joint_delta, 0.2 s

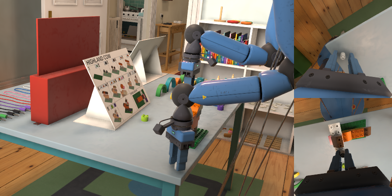R joints -33 -3 110 0 -108 30, 362 -34 171, 0 1 -100, -4 100 1, 15. L joints 17 -23 100 0 -78 -144, 267 273 20, 0 0 -100, 79 -61 0, 36. Torso joints 773. Base. Camera -66 1207 520, 42 -86 -29, -89 -46 7

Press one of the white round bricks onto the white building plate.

R500501502500497500485 B500500500
